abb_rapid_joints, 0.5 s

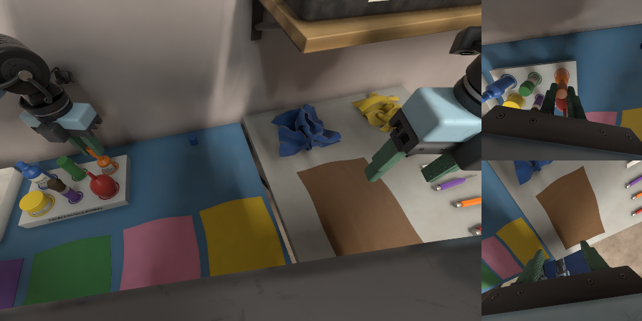R joints 131 64 -73 142 114 -102 89, 314 -250 232, 2 0 -100, -15 -99 0, 70. L joints 123 50 -98 97 -88 85 -146, 537 290 89, -1 1 -100, -22 -98 -1, 20. Torso joints 369. Base. Head -8 56. Camera 198 -10 478, 55 -8 -83, -14 -99 0
T_ROB_R: MoveAbsJ [130.9,64.2,-72.7,141.6,114.0,-102.4,89.1], vmax, fine, tool0;
T_ROB_R: g_MoveTo 70.3;
T_ROB_L: MoveAbsJ [123.1,50.3,-98.4,96.9,-88.5,84.7,-146.1], vmax, fine, tool0;
T_ROB_L: g_MoveTo 19.9;
Set_torso [368.6];
Set_base [0.0,0.0,0.0];
Set_head [-8.0,55.9];

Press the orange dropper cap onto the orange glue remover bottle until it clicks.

T_ROB_L: MoveAbsJ [121.9,50.2,-98.7,96.7,-89.4,83.6,-146.1], vmax, fine, tool0;
T_ROB_L: g_MoveTo 0.0;
Set_base [0.0,0.1,0.0];
